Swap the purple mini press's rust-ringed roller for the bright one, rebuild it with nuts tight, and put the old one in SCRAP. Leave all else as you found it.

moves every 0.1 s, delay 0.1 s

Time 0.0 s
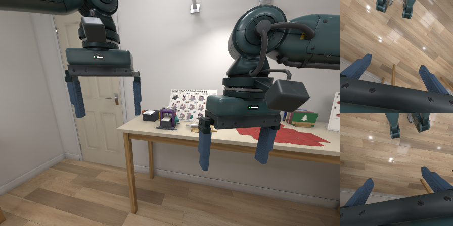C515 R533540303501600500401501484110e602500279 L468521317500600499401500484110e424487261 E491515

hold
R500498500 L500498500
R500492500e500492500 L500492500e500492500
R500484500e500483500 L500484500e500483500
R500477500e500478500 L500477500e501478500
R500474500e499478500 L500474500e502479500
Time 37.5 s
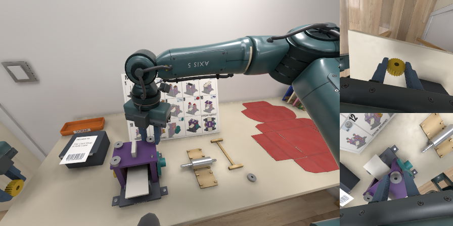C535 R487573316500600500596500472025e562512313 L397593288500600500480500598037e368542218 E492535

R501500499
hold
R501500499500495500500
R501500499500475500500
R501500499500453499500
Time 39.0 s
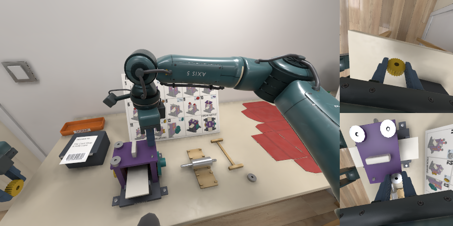C535 R487573316500600500451500587024e562526318 L397593288500600500480500598037e368542218 E492535

R502500500501441500500
R501500501501441499500
R501500501501441499500
R501500500501441500500
R501500500501443500500
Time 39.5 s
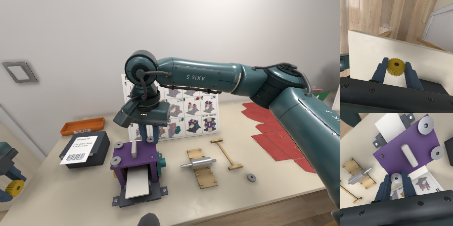C535 R487573316500600501400500494024e562531319 L397593288500600500480500598037e368542218 E492535

R501500501500442500500
R501500501500441499500
R501500500501442500500
R501500500501442500500
R501499500501446500500
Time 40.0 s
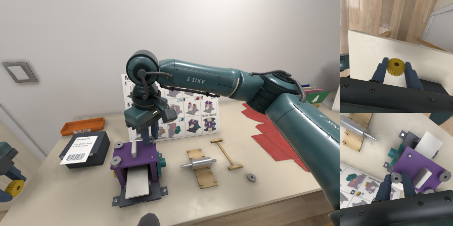C535 R487573316499600500451499413024e561534319 L397593288500600500480500598037e368542218 E492535

R500497500501466500500
R500496500500488500500
hold
R500498500
R500499500
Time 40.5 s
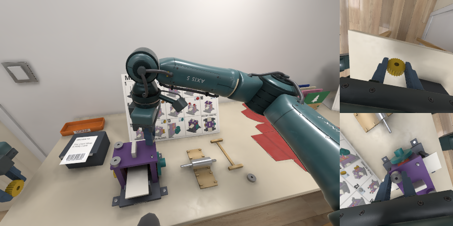C535 R487572316499600500491500400024e561535319 L397593288500600500480500598037e368542218 E492535

hold
R501499500500502500500
R503490501500508500500e503489498
R507479504500517500500e506482497
R520476510500532499500e518474494
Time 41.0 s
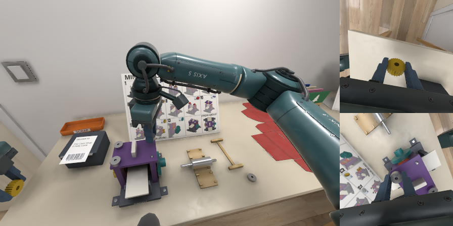C535 R489567317499600500478500403024e562531318 L397592288500600500480500598037e368542218 E492535

R534478516500545499500e532475491
R541485519499549500500e538486490
R542491520499551500500e539492489
R543496520500552500500
R544499520500551500500
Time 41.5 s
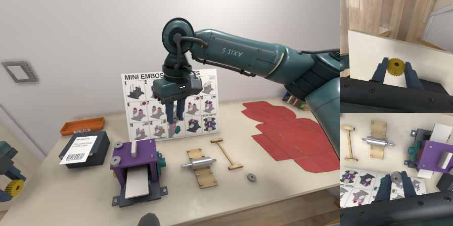C535 R507560326499600500413500451024e578523314 L396593288500600500480500598037e368542218 E492535

R544501521500551500500
R543504521500551499500
R543506520500551499500
R544509520500551500500e528503484
R543511520500551500500e525502484
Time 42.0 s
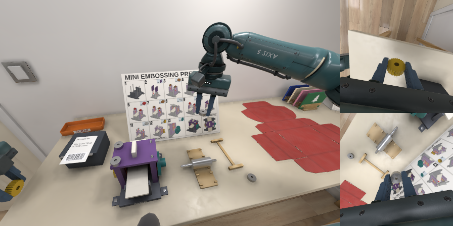C535 R534563339500600501416500554024e599525305 L397593288500600500480500598037e368542218 E492535

R542514519500551500500
R541518519500552500500
R539520519500551500500
R538524518500551500500
R535527516500550500500
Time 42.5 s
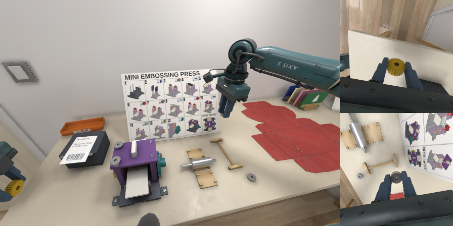C535 R556573350500600500498500600024e610530299 L396593288500600500480500598037e368542218 E492535

R532533514500552500500e511511492
R528536513500552500500
R522540510500551499500
R517543508500551500500
R511540505500545500500
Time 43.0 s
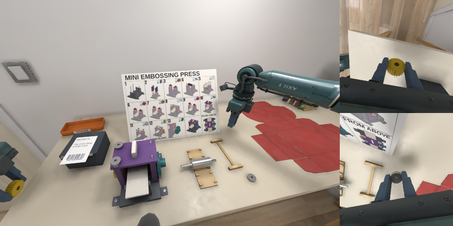C535 R569592356501600499576500565024e614536296 L396593288500600500480500598037e368542218 E492535

R506535503500538500500
R502527501501522500500
R500518500
R500509499500501500500
hold
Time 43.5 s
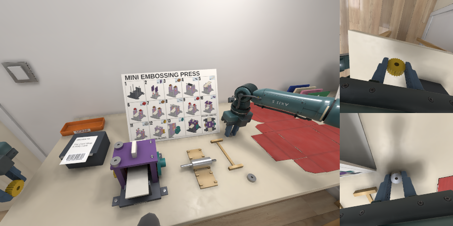C535 R572606358500600500597500524024e614542296 L396593288500600500480500598037e368542218 E492535

hold
R500502500500500500513
hold
hold
hold
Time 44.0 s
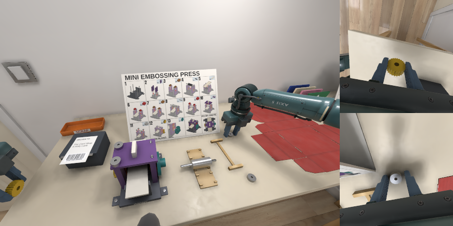C535 R572607358500600500597500523037e614542296 L396593288500600500480500598037e368542218 E492535

R498494499
R497482499500502500500
R492467496500506500500
R484455491500510500500
R474453486500513500500
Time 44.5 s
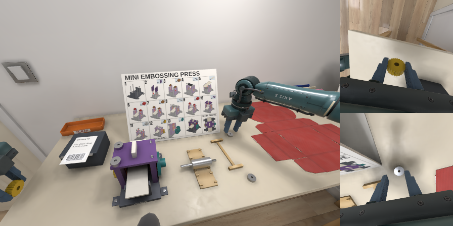C535 R568594355500600500599500515037e614538296 L396593288500600500480500598037e368542218 E492535

R462458481499514500500e491480506
R455466477499514500500
R451473474500515500500
R449478473500515501500
R449482473499515501500
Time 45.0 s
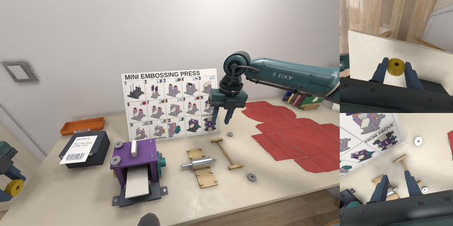C535 R544575342500600500599500488037e607529301 L396592288500600500480500598037e368542218 E492535

R448485472499515500500
R447487471500514500500
R446488471500515501500e465482516
R446490471499515501500e461482515
R446493471499515501500e457483513
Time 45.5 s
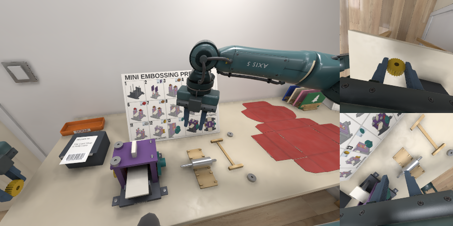C535 R515569326500600500592500461037e588520310 L396593288500600500480500598037e368542218 E492535

R447494472499515501500
R446495471500515501500
R446497471500514500500
R445498471499514500500
R447500471499515501500
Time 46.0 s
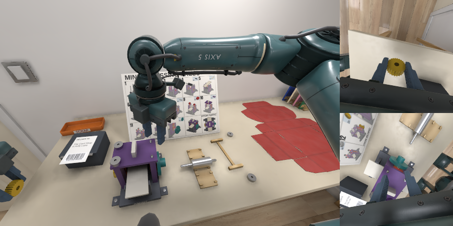C535 R485566309501600500578499437037e560513313 L397593288500600500480500598037e368542218 E492535

R451504473500514501500
R458508478500511501500
R472513485500508501500
R488518493
R498516499
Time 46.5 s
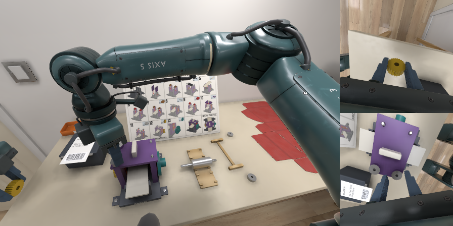C535 R467571299500600500565500424037e542511311 L397593288500600500480500598037e368542218 E492535

hold
hold
R500500500
hold
R500500500500500500463
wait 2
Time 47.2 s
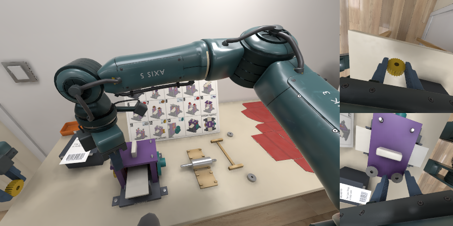C535 R467574299499600500565500424037e541513311 L396593288500600500480500598037e368542218 E492535

hold
R500500501
hold
R500500501500489500500
R500500501500470500500
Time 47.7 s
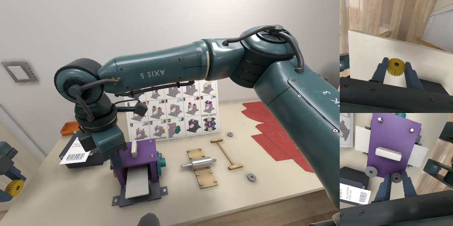C535 R467574298500600500569500428025e541513312 L396593288500600500480500598037e368542218 E492535

R500500501500455500500
R500500501501452500500
R500500501501452500500
R500500501501451500500
R500500501501452501500
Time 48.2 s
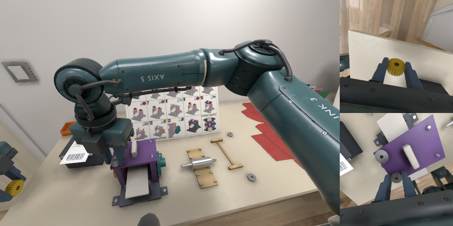C535 R467574298500600499600499499025e541518313 L397593288500600500480500598037e368542218 E492535

R500500501501453501500
R500500501501463501500
R500500501500482501500
hold
hold
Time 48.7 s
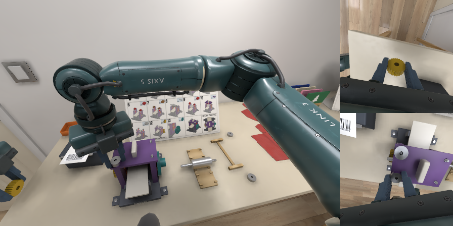C535 R467574298501600499582500557025e540522315 L397593288500600500480500598037e368542218 E492535

R504500494500500501512
R506499488
R503499488
R496499495
R492500503
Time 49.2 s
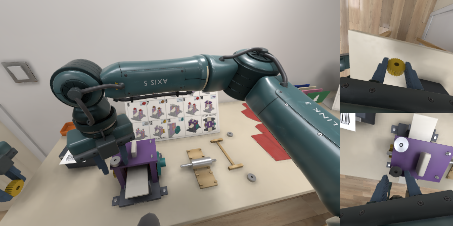C535 R467574295500600500582500557037e540522314 L396593288500600500480500598037e368542218 E492535

R491501510
R490501513500500500500
R488501512
R486500506
R484500499
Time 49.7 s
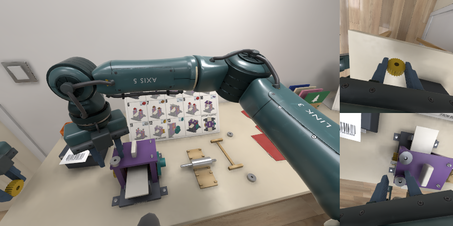C535 R463574300501600500582499557038e537522314 L396593288500600500480500598037e368542218 E492535

R484500491
R487500486
R496500483
R503500482
R510500481
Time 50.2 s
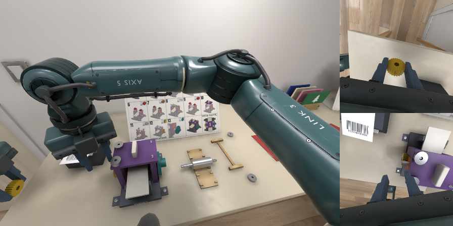C535 R457574295499600500582500558036e532522311 L397593288500600500480500598037e368542218 E492535

R514501485
R515501492
R517501497
R519501505
R516501512
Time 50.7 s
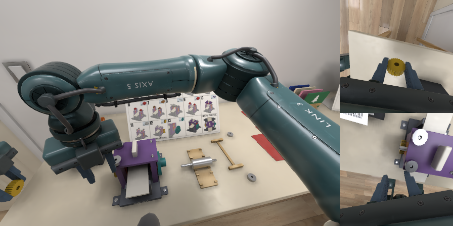C535 R464574290500600499582501557036e537521313 L396593288500600500480500598037e368542219 E492535

R508501516
R501502519
R494502520
R489501516
R488500511
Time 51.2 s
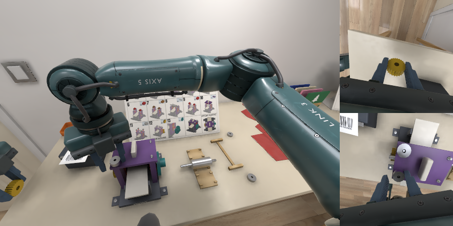C535 R465574298501600499582500557037e538522314 L397593288500600500480500598037e368542218 E492535

R486500507
R484500500
R484500492
R489500486
R495499483
